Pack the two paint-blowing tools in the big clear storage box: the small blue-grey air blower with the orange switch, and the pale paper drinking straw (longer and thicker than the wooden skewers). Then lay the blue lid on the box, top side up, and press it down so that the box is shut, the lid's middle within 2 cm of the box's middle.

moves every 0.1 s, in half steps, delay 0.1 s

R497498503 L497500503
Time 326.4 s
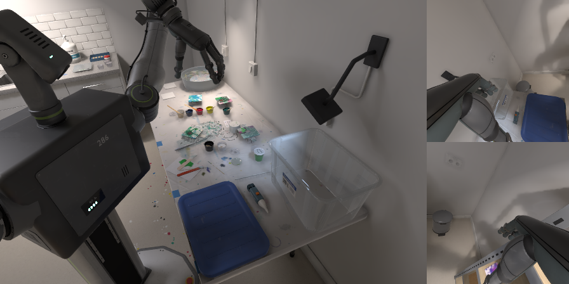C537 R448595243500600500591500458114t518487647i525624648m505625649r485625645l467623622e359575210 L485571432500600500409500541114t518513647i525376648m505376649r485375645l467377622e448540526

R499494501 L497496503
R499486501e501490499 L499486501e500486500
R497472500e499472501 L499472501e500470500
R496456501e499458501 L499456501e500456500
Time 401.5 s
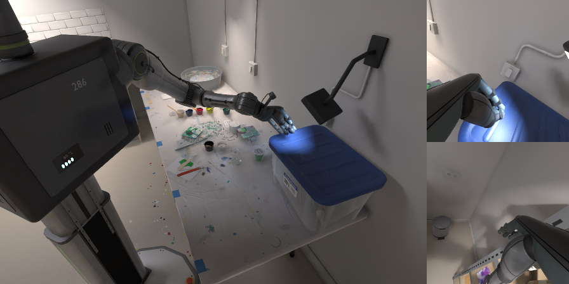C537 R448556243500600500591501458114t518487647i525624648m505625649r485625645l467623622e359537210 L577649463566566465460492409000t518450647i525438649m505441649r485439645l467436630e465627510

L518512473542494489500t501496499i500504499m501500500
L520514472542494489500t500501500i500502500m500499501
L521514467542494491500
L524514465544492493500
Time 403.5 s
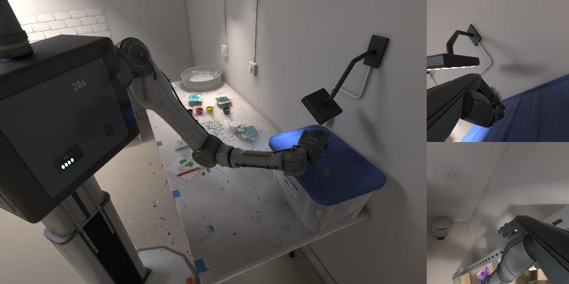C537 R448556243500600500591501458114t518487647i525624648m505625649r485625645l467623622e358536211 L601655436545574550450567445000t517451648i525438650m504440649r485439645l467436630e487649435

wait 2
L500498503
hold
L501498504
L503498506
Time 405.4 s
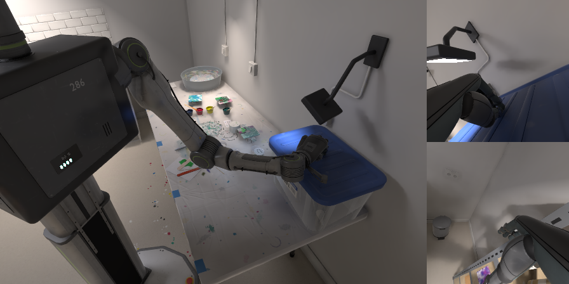C537 R448556243500600501591500458114t518487647i525624648m505625649r485625645l467623622e358536210 L600662435546574549451567445000t517443644i526437650m505440649r485439645l467436630e486650435

L500528508t503484492i499517493m501509496r500504500l500504500
Lt503489495i498514495m500508497
Lt502494498i497510496m500506498
Lt501499500i498508497m500505499
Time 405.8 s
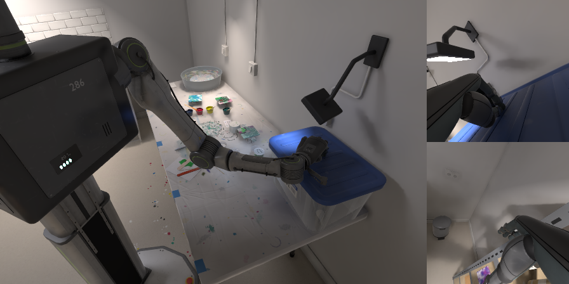C537 R448556243500600501591500458114t518487647i525624648m505625649r485625645l467623622e359537210 L600663436546573550451568445000t517443644i527437650m505439649r485442645l467440630e486650434

Lt501504502i499507498m501504500
L499518507t502503502
L499502507
L499482504
L499462490497500497500t501509503i499501499m500497499r499493501l499493501
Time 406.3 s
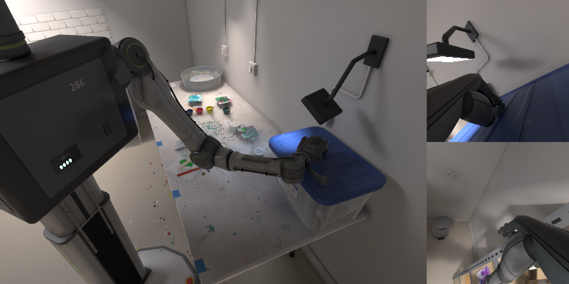C537 R448556243500600501591500458114t518487647i525624648m505625649r485625645l467623622e359537210 L600663436546574550451568445000t518443645i526435651m505439650r485442645l467440630e486650434

L496448467497498489500t500519503i500489500m500486500r499484501l498483501
L488446435494496477500t500525502i500482499m500476499r499472502l499473500
L477458410493494473500t500521500i499482499m500481500r501481499l501481499
L457472404494490475500i499488499m500489499r501489498
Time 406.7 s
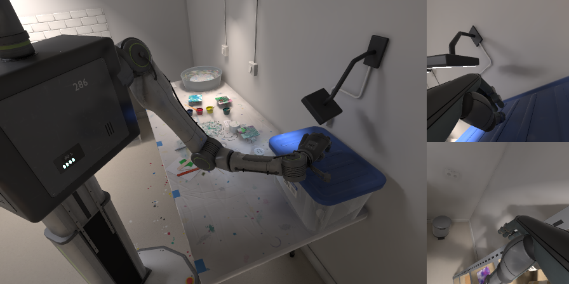C537 R449556243499600500591501458114t518487647i525624648m505625649r485625645l467623622e358536211 L600656431549572549455569443017t518462648i526427650m505427649r484426646l466424631e486650430

L436484417496488482500m500496500l501497499
L412486449499486493500t500501500i500498500
L398480481500486506500r500499500
L390480512501486516500
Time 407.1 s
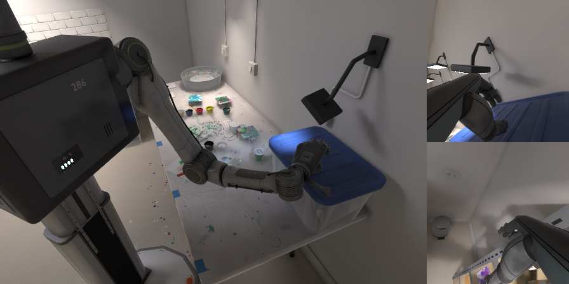C537 R448556243500600500591501458114t518487647i525624648m505625649r485625645l467622623e358536211 L590651415554567550468572439040t518473647i525415649m505416649r485415644l467413630e479651415

L388482527503486520500
L394482536503488520500
L405476536503488520500
L425478533501490518500
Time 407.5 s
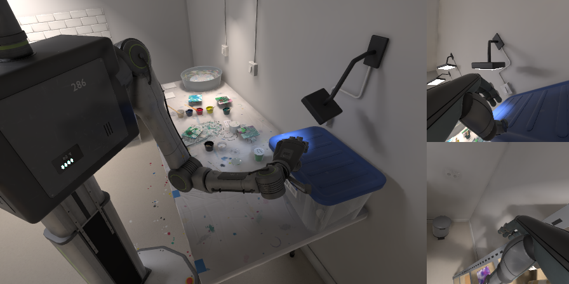C537 R448556243500600501591501458114t518487647i525624648m505625649r485625645l467623622e358536210 L570647417544571555466569437040t518473648i525415649m505415649r485415644l467413630e465656411

L445484527503492514500
L469494517
L486498509
hold
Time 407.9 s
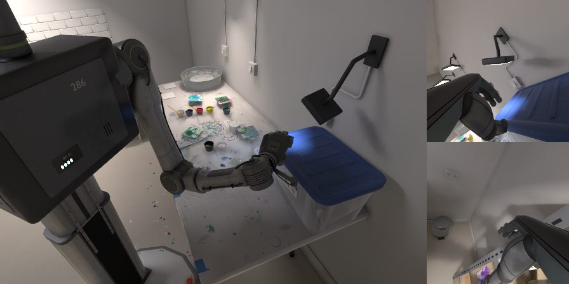C537 R448556243500600501591501458114t518487647i525624648m505625649r485625645l467623622e359536210 L559644422535574557463567436040t518473648i525415649m505415649r485415644l467413630e459657411

hold
L499500504
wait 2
L496500504
hold
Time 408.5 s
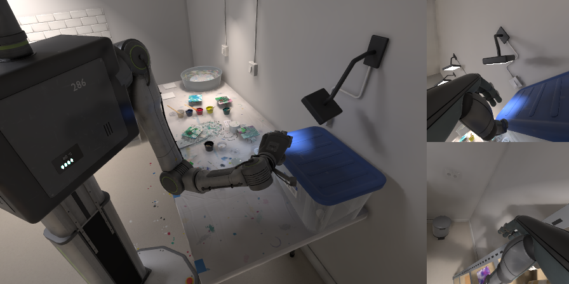C537 R448556243500600501591501458114t518487647i525624648m505625649r485625645l467623622e359536210 L558645422534574558463567436040t518473648i525415649m505415649r485415644l467413630e459657411

hold
hold
L500500503
hold
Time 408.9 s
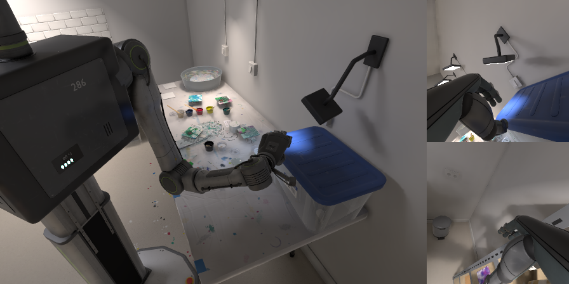C537 R448556243500600501591501458114t518487647i525624648m505625649r485625645l467623622e358536210 L558645422534574558463567436040t518473648i525415649m505415649r485415644l467413630e459657411

hold
hold
hold
hold
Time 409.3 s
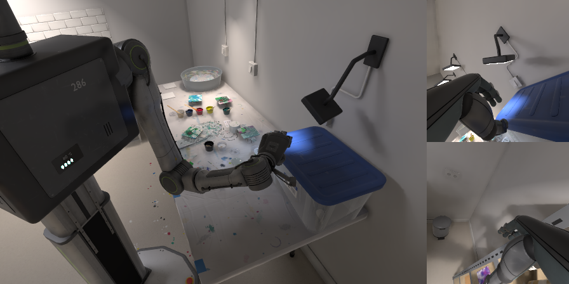C537 R448556243500600501591501458114t518487647i525624648m505625649r485625645l467623622e358536210 L558645422534574558463567436040t518473648i525415649m505415649r485415644l467413630e459657411

hold
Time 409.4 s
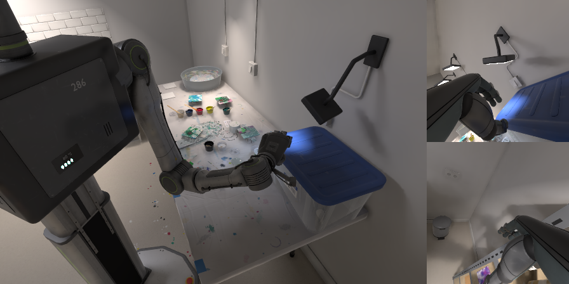C537 R448556243500600501591501458114t518487647i525624648m505625649r485625645l467623622e358536210 L558645422534574558463567436040t518473648i525415649m505415649r485415644l467413630e459657411

hold
hold
hold
hold
hold
hold
Rl499501500
hold
hold
Rl500501499
hold
hold
hold
hold
Rl499504498
hold
hold
hold
hold
hold
hold
hold
hold
hold
hold
hold
hold
hold
hold
hold
hold
hold
Rl500501499
hold
hold
Rl499502499
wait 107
done
